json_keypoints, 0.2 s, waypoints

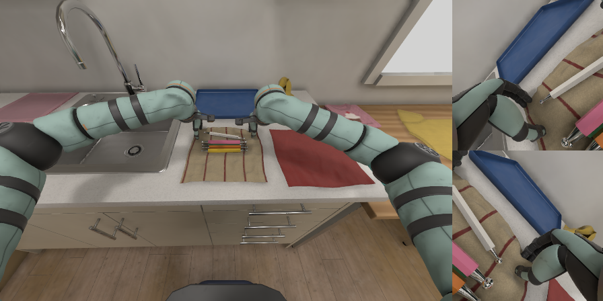R 621 -98 923, 0 0 -100, 100 0 0, 13, tips 13 28 103, 18 53 105, 3 54 105. L 626 104 928, -2 0 -100, -100 0 2, 43, tips 12 -12 104, 18 -67 105, 3 -68 105. Base. Head 0 35. Camera 192 0 1293, 68 0 -73, 0 -100 0
{"right": {"points": [621.1, -98.0, 1043.0, 604.7, -98.0, 923.0, 637.3, -98.0, 923.0], "thumb": [12.8, 28.2, 103.4], "index": [17.6, 52.7, 104.9], "middle": [3.3, 54.1, 105.2]}, "left": {"points": [627.7, 103.5, 1047.5, 594.0, 103.7, 928.1, 657.1, 103.5, 926.9], "thumb": [12.2, -11.7, 104.3], "index": [17.8, -67.1, 105.2], "middle": [3.3, -67.8, 104.9]}, "base": [0.0, 0.0, 0.000], "head": [0.000, 0.611]}

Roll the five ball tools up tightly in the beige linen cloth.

{"right": {"points": [621.1, -98.0, 1042.9, 610.8, -98.0, 922.9, 631.3, -98.0, 922.9], "thumb": [13.8, 37.2, 101.4], "index": [17.6, 45.7, 102.9], "middle": [3.3, 50.1, 104.2]}, "left": {"points": [627.8, 103.6, 1047.4, 594.1, 103.7, 928.0, 657.2, 103.5, 926.9], "thumb": [12.3, -11.4, 104.3], "index": [17.8, -67.7, 105.3], "middle": [3.3, -67.9, 104.9]}, "base": [-0.1, -0.1, 0.000]}
